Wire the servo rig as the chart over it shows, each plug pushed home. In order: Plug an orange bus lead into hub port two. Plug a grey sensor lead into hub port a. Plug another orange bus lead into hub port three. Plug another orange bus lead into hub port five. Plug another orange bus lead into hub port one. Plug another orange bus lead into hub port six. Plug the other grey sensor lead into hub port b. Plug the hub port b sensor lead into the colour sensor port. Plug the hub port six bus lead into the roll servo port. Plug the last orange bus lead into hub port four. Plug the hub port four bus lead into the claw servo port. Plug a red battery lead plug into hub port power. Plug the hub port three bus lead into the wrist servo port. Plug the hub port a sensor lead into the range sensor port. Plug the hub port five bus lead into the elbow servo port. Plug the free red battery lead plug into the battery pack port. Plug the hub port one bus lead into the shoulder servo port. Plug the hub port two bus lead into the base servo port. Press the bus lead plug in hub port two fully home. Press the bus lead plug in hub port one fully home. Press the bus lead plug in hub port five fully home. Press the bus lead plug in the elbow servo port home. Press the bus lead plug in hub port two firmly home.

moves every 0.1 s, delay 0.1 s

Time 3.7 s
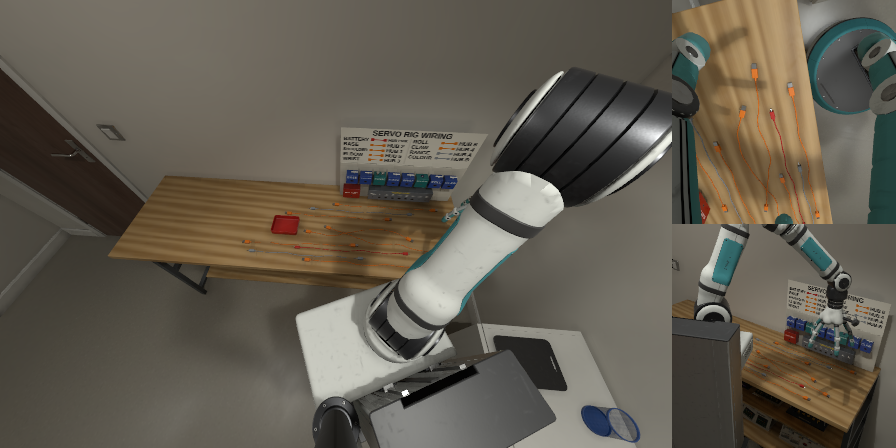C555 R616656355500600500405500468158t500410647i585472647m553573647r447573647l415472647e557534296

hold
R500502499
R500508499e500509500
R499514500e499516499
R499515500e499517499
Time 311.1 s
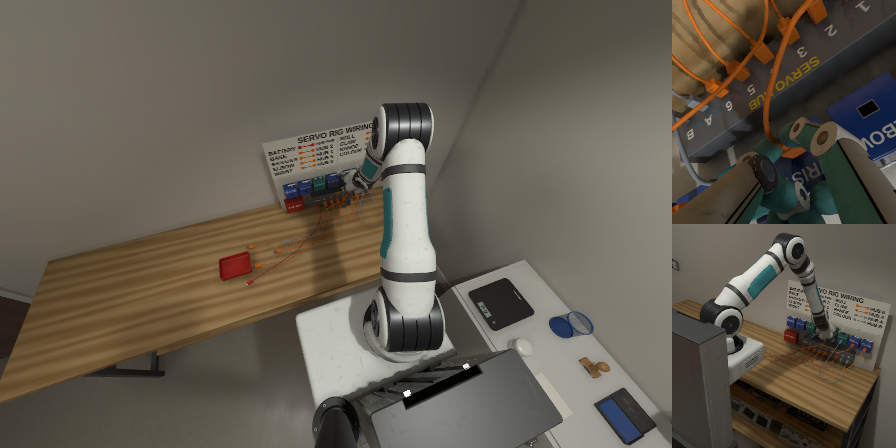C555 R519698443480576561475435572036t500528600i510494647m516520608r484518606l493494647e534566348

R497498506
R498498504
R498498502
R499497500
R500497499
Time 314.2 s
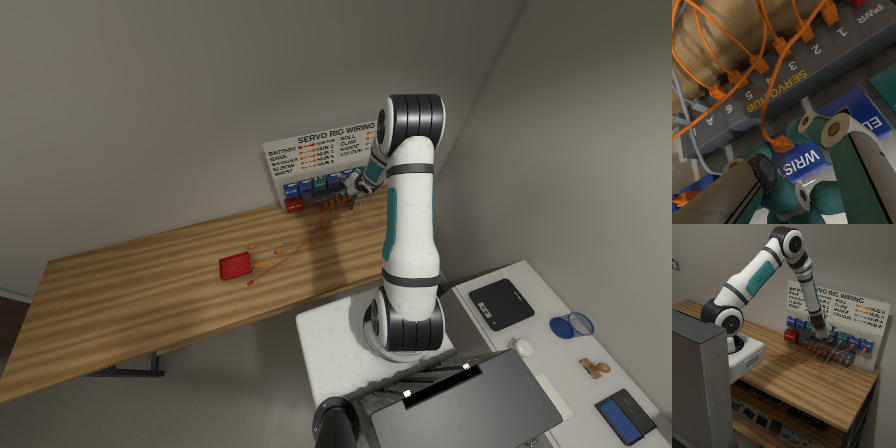C556 R517693432474575560470434569036t500528600i517494647m516520608r485518606l483494647e535559342

R456513467500473500500
R451516468500470500500
R450517468500470501500
R450517468500470501500
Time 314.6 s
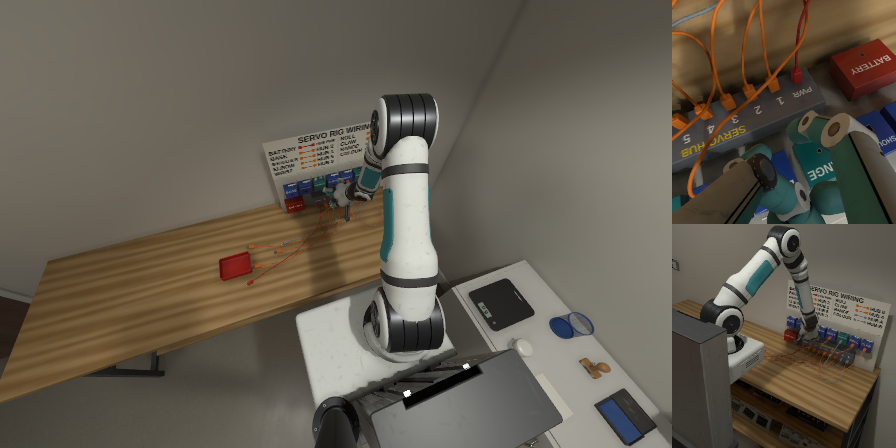C556 R499698419454576547446434553036t500528600i517494647m516520608r485518606l483494647e532560343

R450517468499469500500
R450517469499469500500
R450517469500470501500
R449517469500470501500
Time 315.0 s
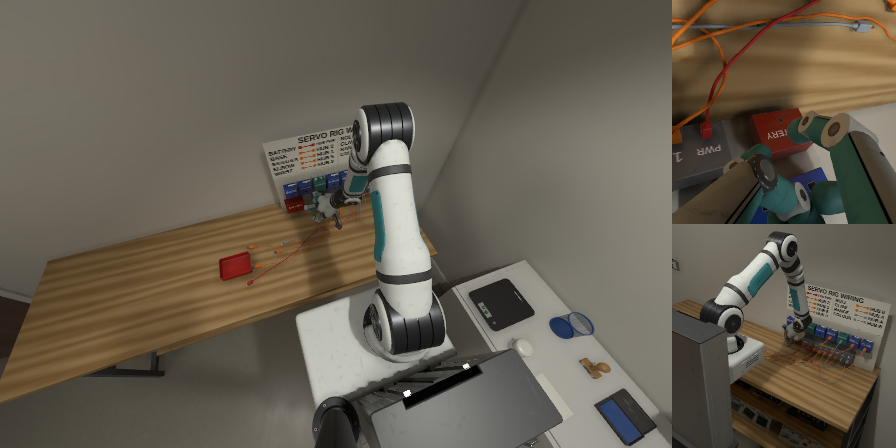C556 R477705405439576522428435525036t500528600i517494647m516520608r485519606l483494647e524566347

R450517469500470500500
R453518471500472500500
R457518474500475501500
R466517479500480501500
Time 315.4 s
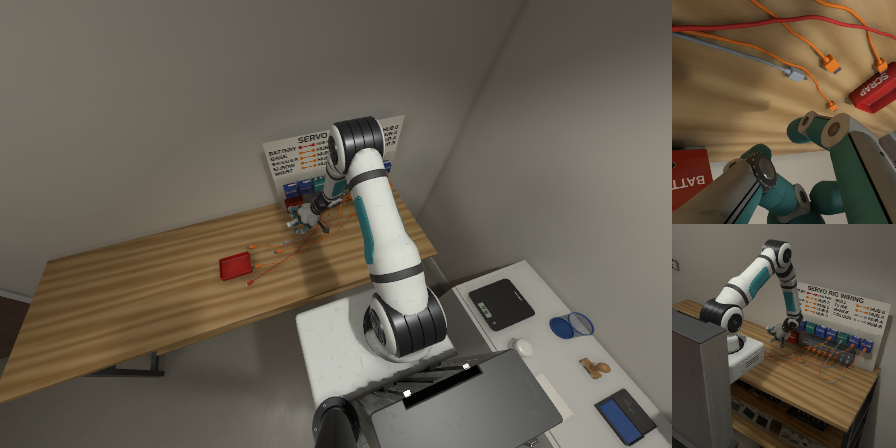C556 R456713391435576494425435493036t500528600i517494647m516520608r485519606l483494647e512576349

R477516485500485500500
R488513491500492500500
R496509496
R500503499500500501500
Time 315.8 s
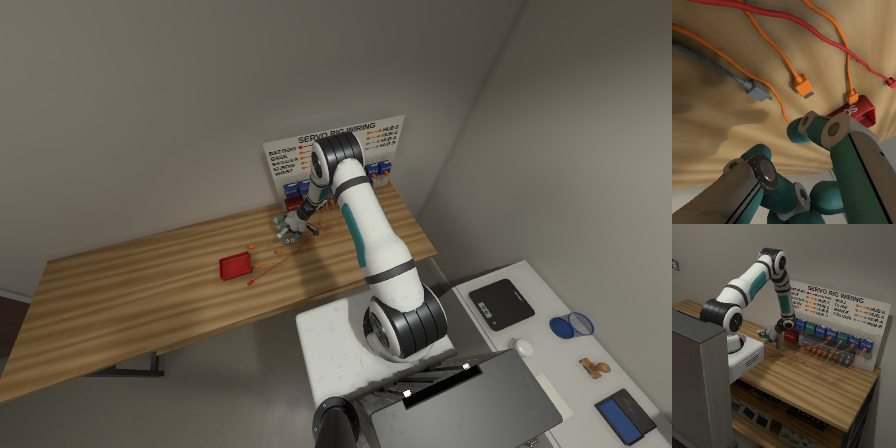C556 R445721384438576479428435476036t500528600i517494647m516520608r485519606l483494647e504584350

R501500499
hold
hold
hold
hold
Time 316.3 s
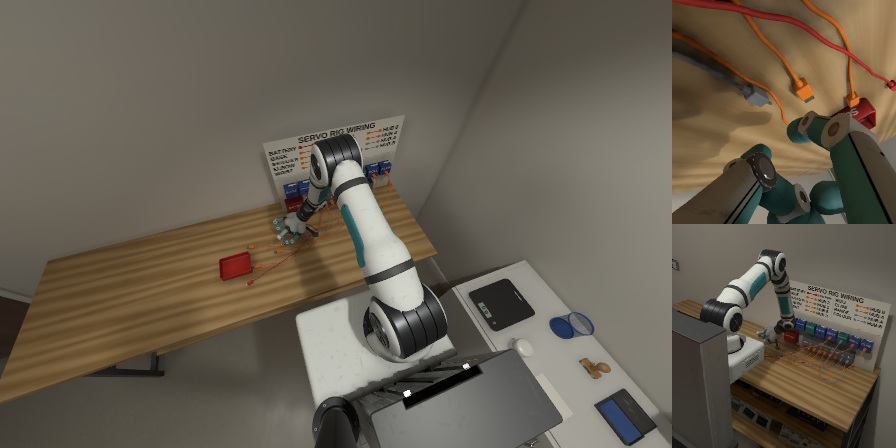C556 R444722384438575479429434476036t500528600i517494647m516520608r485518606l483494647e504586351

hold
R502498500
hold
R501499500
hold
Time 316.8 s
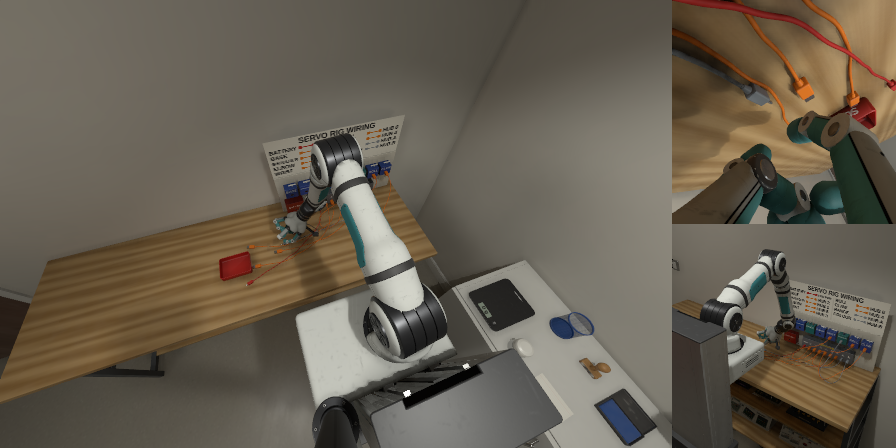C556 R444721384438575479429434476036t500528600i517494647m516520608r485518606l483494647e504585351

hold
R502502500500499500500
R503506500
R503510501500499500500
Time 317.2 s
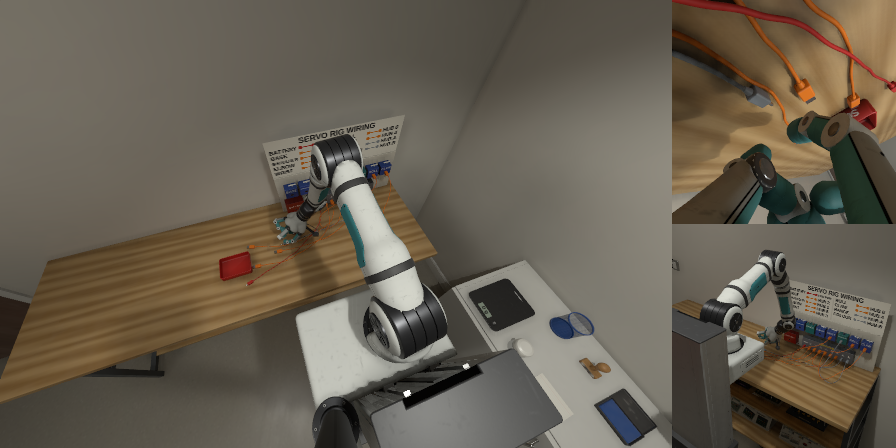C556 R444723384438575478429434475036t500528600i517494647m516520608r485518606l483494647e504586351

R503514501500498500500
R503516500
R502516500
R502513500
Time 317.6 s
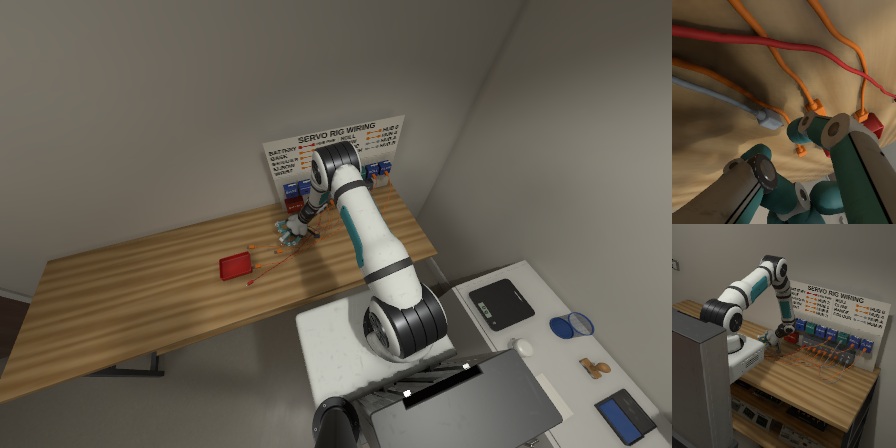C556 R445729384439575477429434474036t500528600i517494647m516520608r485518606l483494647e504592353

R502511499
R501507499
R501504500
hold
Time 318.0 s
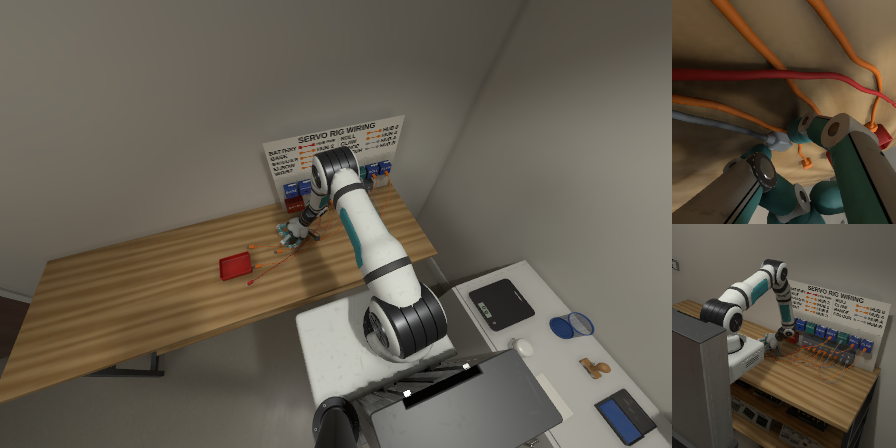C556 R445733384439575477429434474036t500528600i517494647m516520608r485518606l483494647e503596354

hold
R501499499i501499499
Ri501498499
Ri494501500
Ri491503497l506501500
Ri491503496l510503496
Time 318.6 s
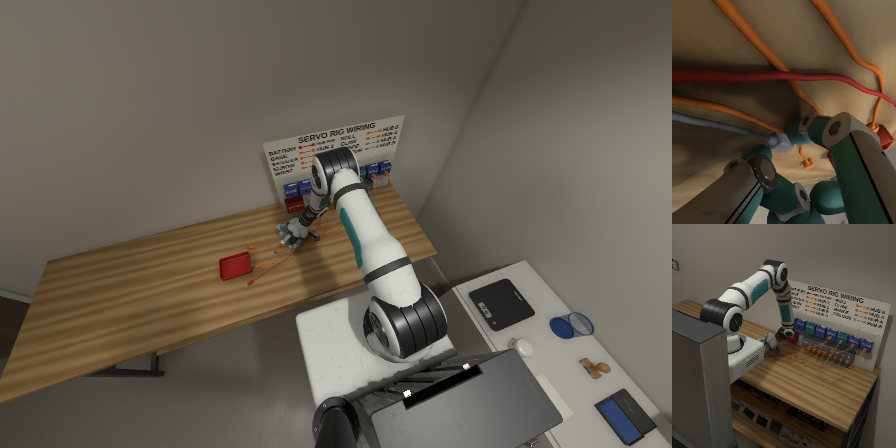C556 R445734385439576477429434474036t500528600i517494646m516520608r485519606l483495646e503596354

Ri489504494
Ri489503494
Ri489502494
hold
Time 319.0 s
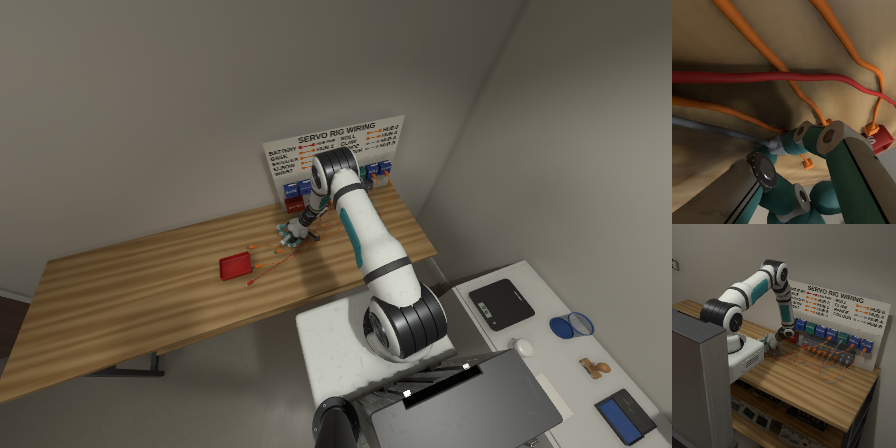C556 R445734385439576477429434474036t500528600i509498644m516520608r485518606l486497646e503596354

Ri492500495l508500496
Ri493500496l509501496
hold
hold
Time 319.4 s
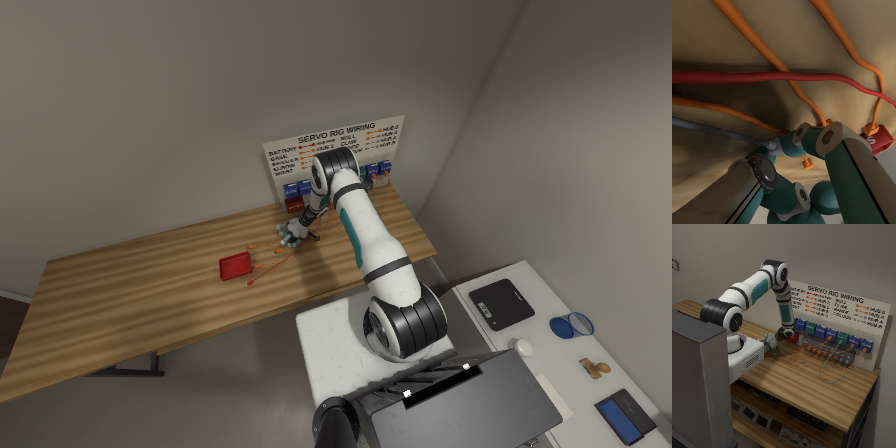C556 R445734385439576477429434474036t500528600i508499643m516520608r485518606l485497646e503596354

Ri506498500l499497500
Rl499495501
Ri506498500l498494501
Ri506498500
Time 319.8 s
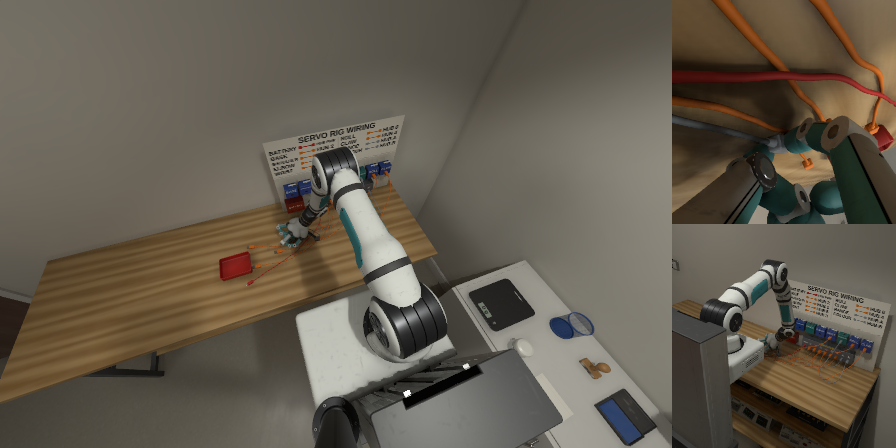C556 R445734385438575477429434474036t500528600i513497643m516520608r485518606l485495647e503596354

Ri506498501l498496501
Ri503499501l497498501
Rl497499501
Rl497500501
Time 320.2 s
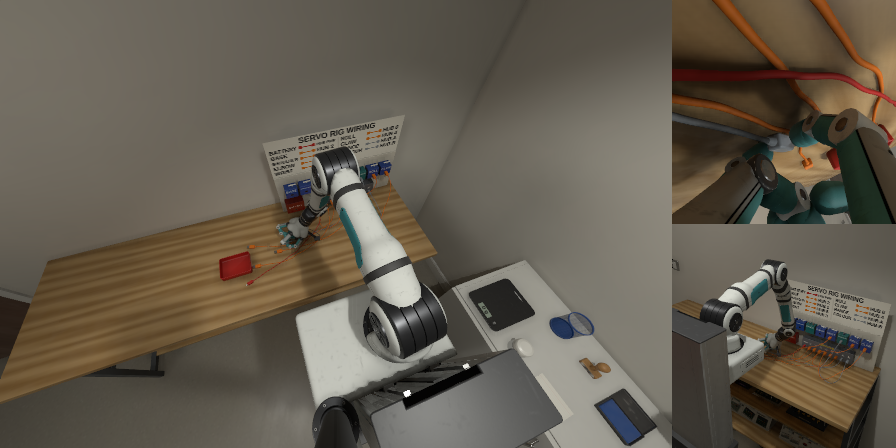C556 R445734385438575477429434474036t500528600i518495644m516520608r485519606l484494646e503596354

Rl498501502
hold
Rl500501502
Rl501500501
Rl502499500
Rl502498498
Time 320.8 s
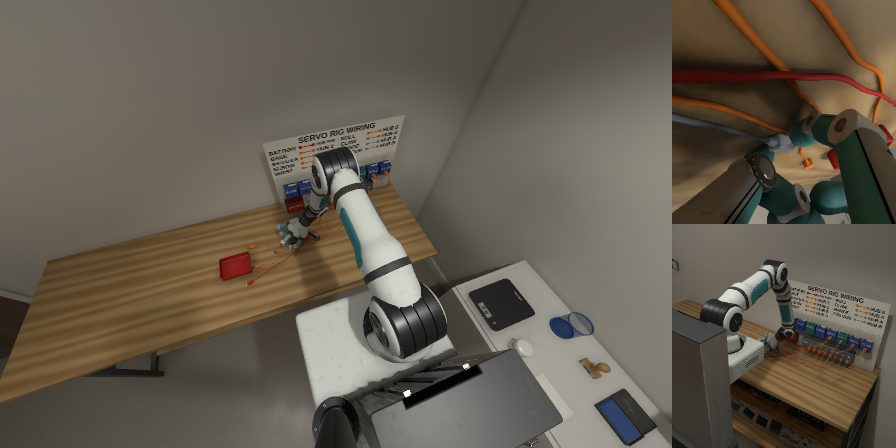C556 R445734385438576477429434474036t500528600i518496644m516520608r485518606l484496648e503596354

R500500500l499496499
R500500500l497495500
Rl496495500
Rl494495501
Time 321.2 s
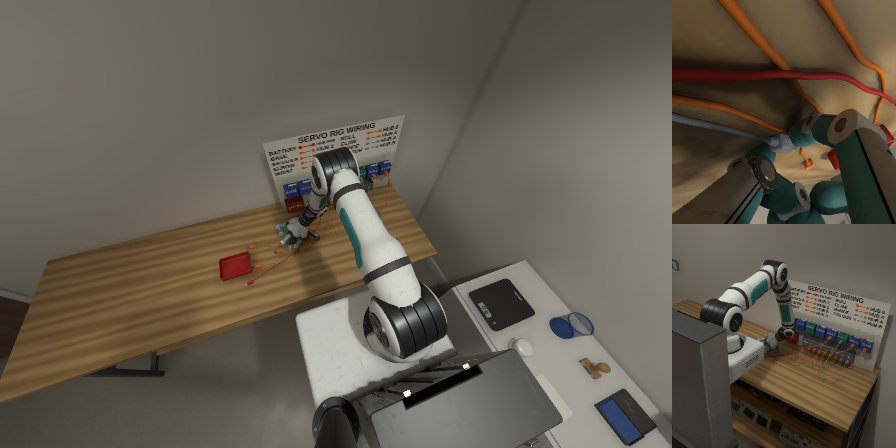C556 R445734385438575477429434474036t500528600i518496644m516520608r485519606l486495646e503597354

Rl494496502
Rl495498503
Rl499500502
R500500500i494501500l501501501
Rl506502500
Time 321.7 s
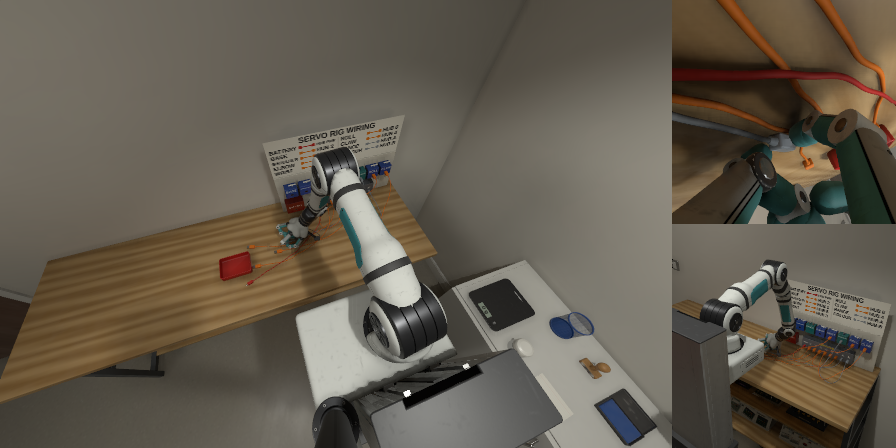C556 R445734385438575477429434474036t500528600i518496644m516520608r485518606l484494646e503597354

Ri494501500l509503496
Ri492502498l511503495
Ri492502497l509503495
Ri491501497
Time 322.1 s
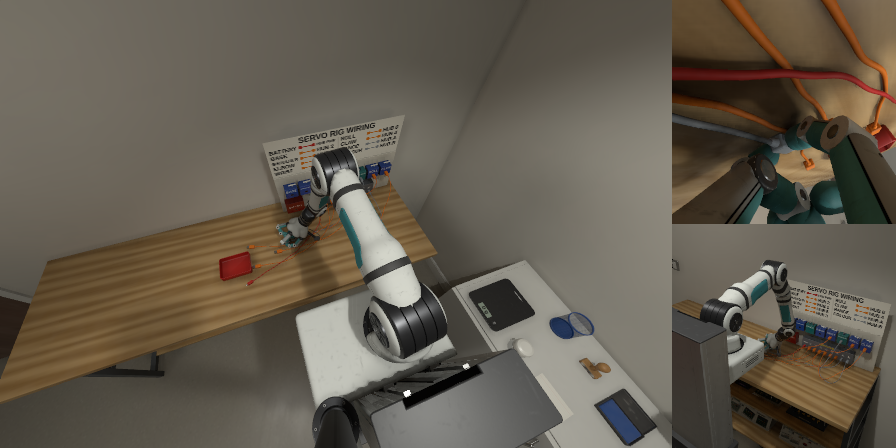C556 R444734385439576477429434474036t500528600i513497645m516520608r485519606l489497645e503597354

R501499499i490500496
hold
Rl508500495
hold
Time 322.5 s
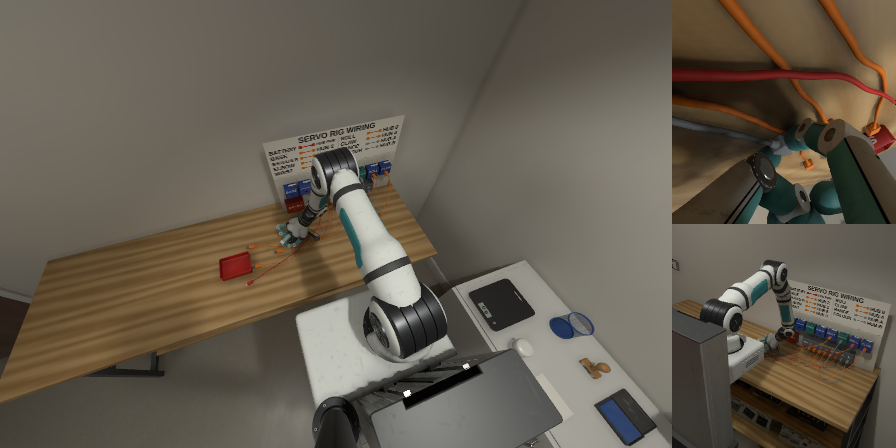C556 R444734385439576477429434474036t500528600i512497645m516520608r485518606l489499645e503597354

hold
R501496499
R501491499
R501481500
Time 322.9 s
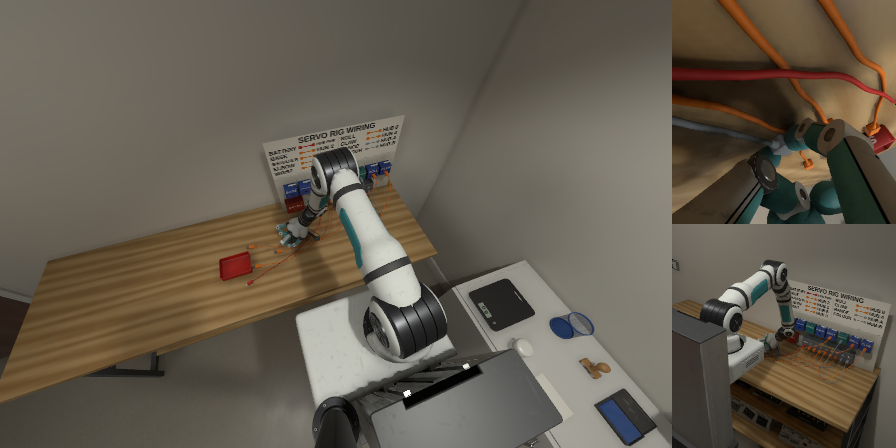C556 R445734385439576477429434474036t500528600i512497646m516520608r485519606l489498644e503597354

R502472500500501500500
R506464502500505500500
R510459505500510500500
R516457510500516500500
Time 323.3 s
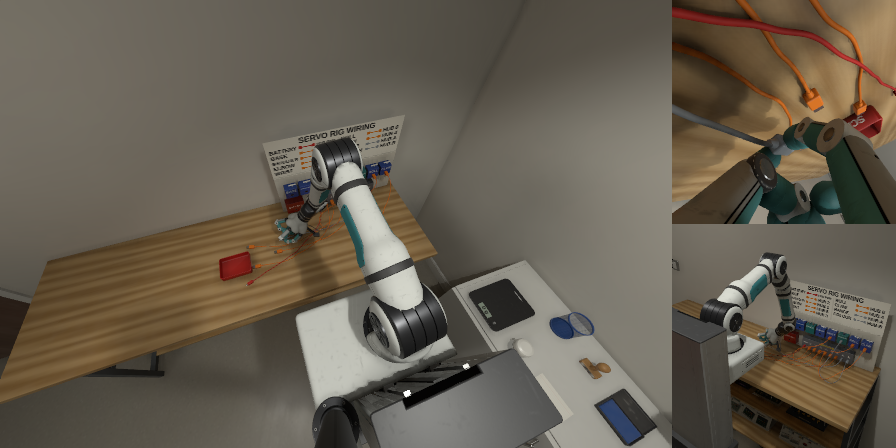C556 R445725385438576478429435475036t500528600i512496646m516520608r485518606l489498644e505587352

R522459513500522500500
R526462515500528501500
R529464517500531501500
R530466519500532500500
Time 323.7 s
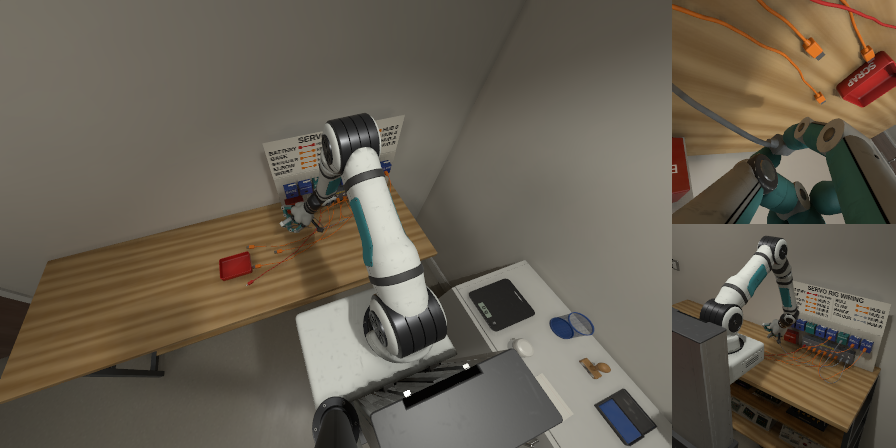C556 R453706391434575500425434500036t500528600i512496646m516520608r485519606l489499644e512569345

R530468520500532500500
R530475521500533500500
R532483522500533500500
R532492523500531500500
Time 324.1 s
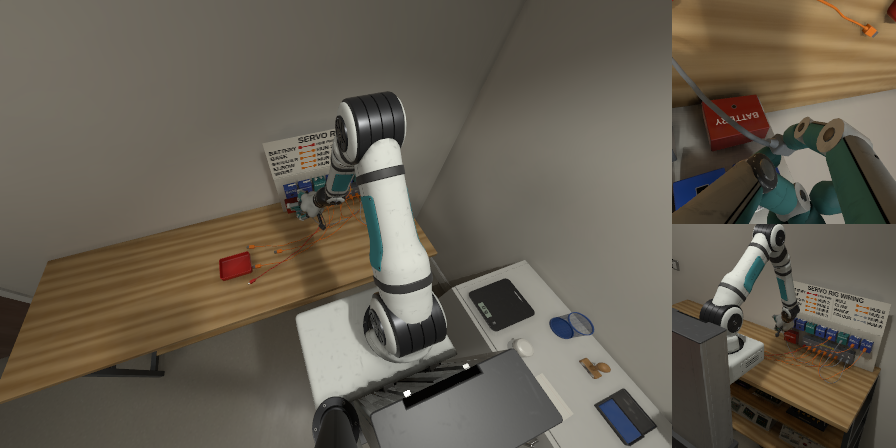C555 R466693401441575530433434535036t500528600i512496646m516520608r485519606l489499644e518556336

R532499524500529500500
R530505524500527499500
R528508524500526499500
R524510525501523500500
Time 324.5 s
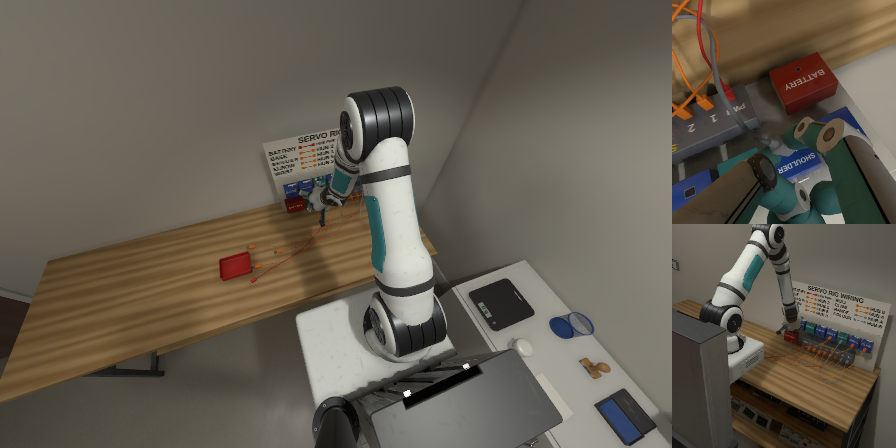C556 R480692412460576552454434560036t500528600i512496646m516520608r485519606l489499644e519554335

R519512526501519500500
R512512526500515499500
R504511523500509499500
R499509517
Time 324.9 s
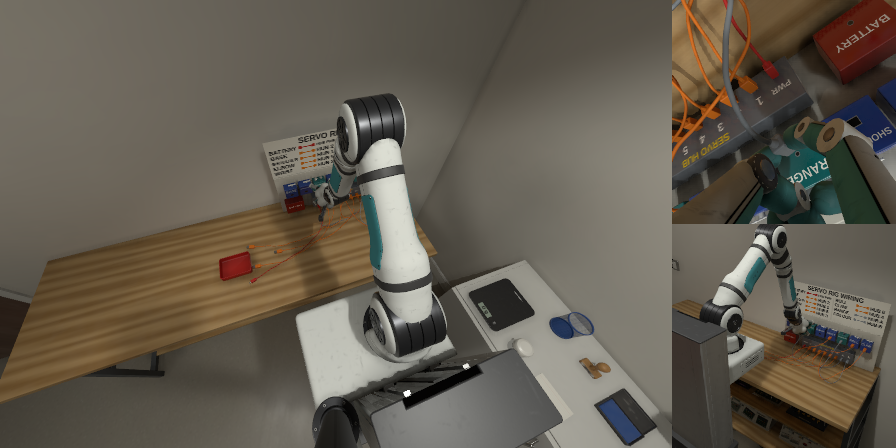C556 R488697423476576561473435571036t500528600i512496646m516520608r485519606l489499644e517559339

R498506510
R499502505
hold
R501499500
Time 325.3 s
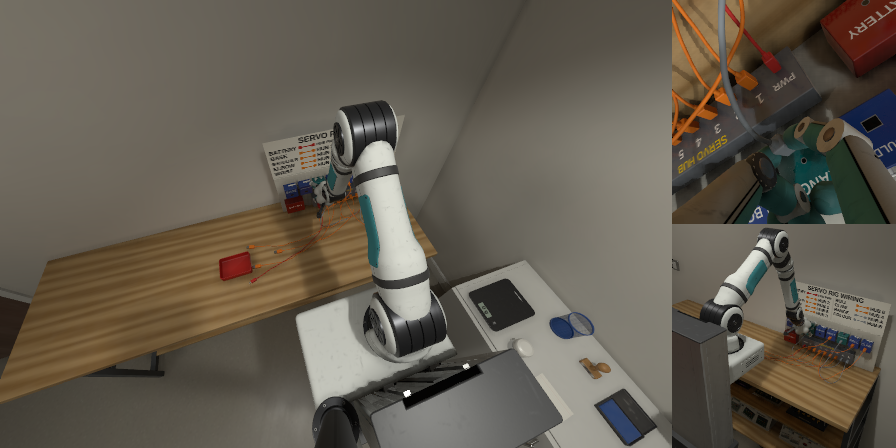C556 R488700428478576562475435572036t500528600i512496646m516520608r485519606l489499644e516563342

hold
hold
R501498500
R501497500
R501495501500501500500
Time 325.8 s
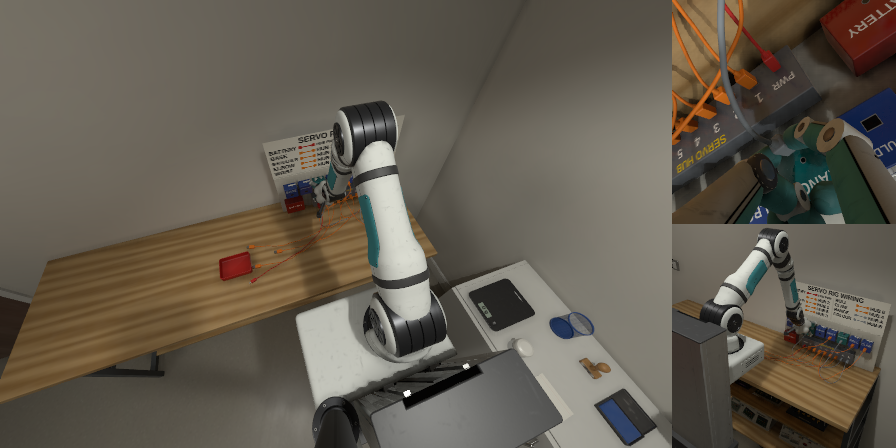C556 R488700429478576562475435571036t500528600i512496646m516520608r485519606l489499644e516563342

R501494501
R500494502
R500495503
R500496504
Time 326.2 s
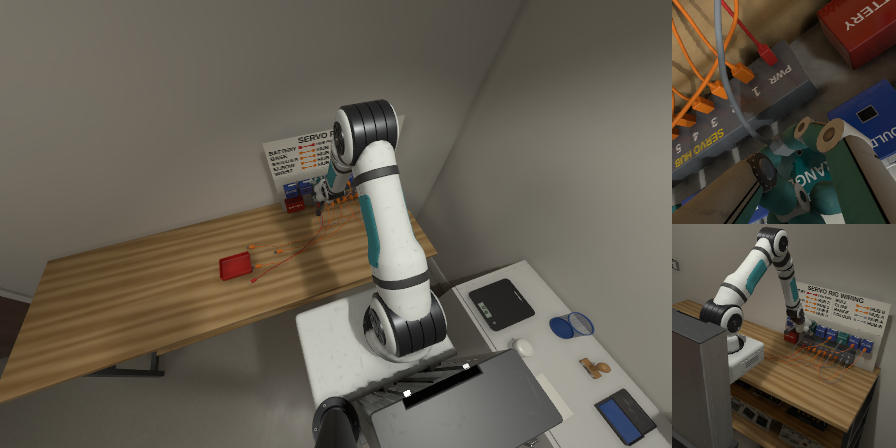C556 R487698430479576562476435572036t500528600i512496646m516520608r485519606l489499644e516562342

R500498505
R499499504
R499499503
R500499502
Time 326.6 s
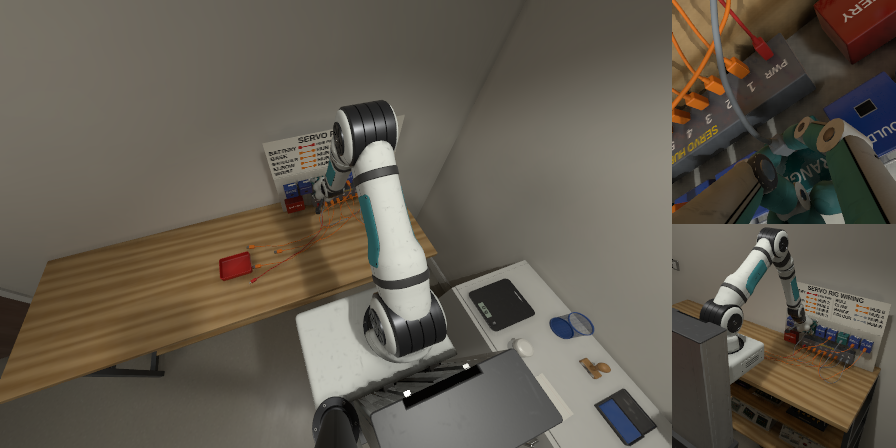C556 R487697431479576562476435572036t500528600i512496646m516520608r485519606l489498644e516563342

R501499502
hold
hold
hold
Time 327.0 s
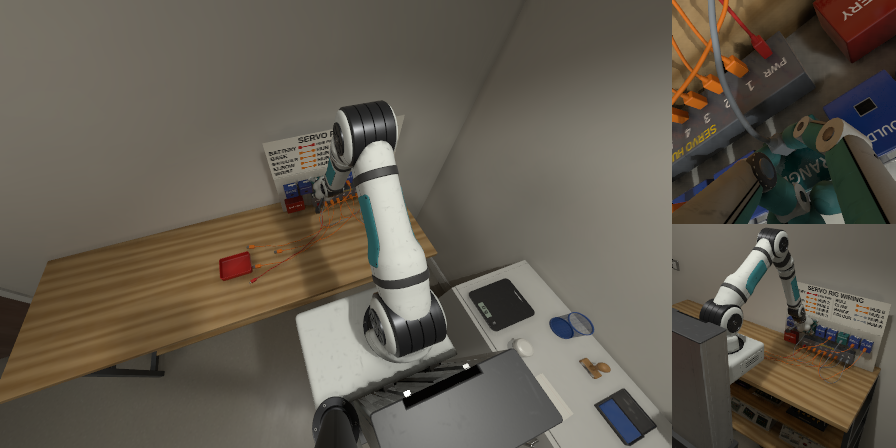C556 R487697432479576562475435572036t500528600i512495646m516520608r485519606l489498644e516563342

R500498502
R499498503
R499497504
R499497504
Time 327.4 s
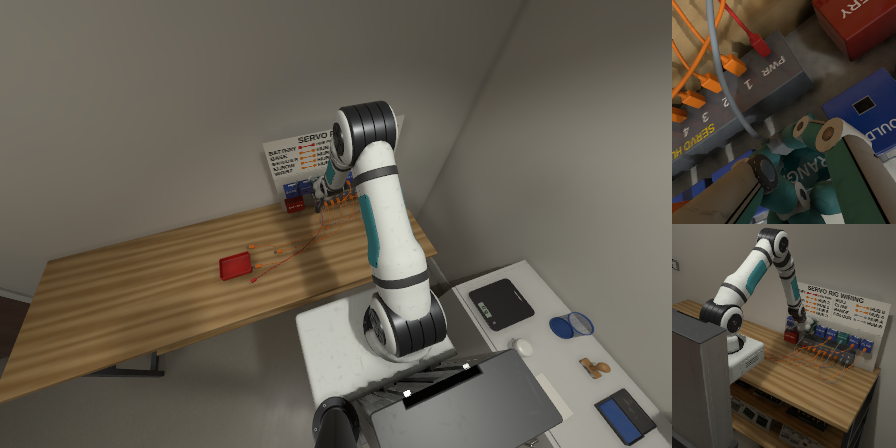C555 R486697433479576562475435572036t500528600i512495646m516520608r485519606l489497644e516563342

R500498503
hold
hold
hold
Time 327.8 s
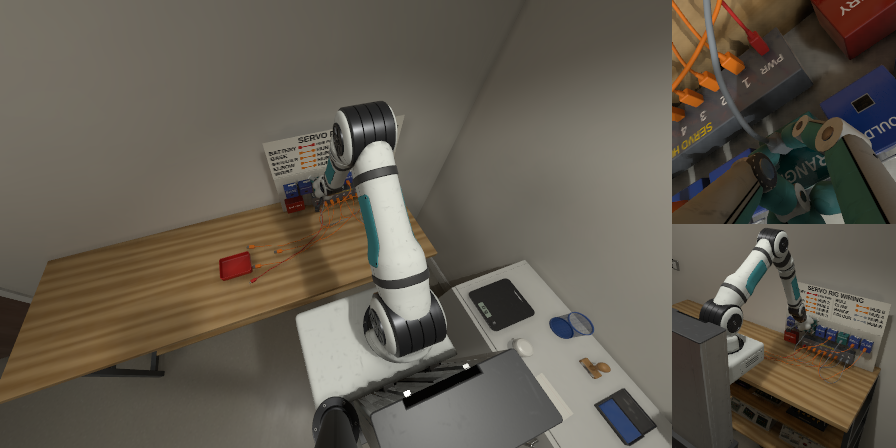C555 R486697434479576561475435572036t500528600i512494646m516520608r485519606l489496644e516563343

Ri506498500l494498500
hold
hold
Ri504499500l495499501
Ri501501501l499500501
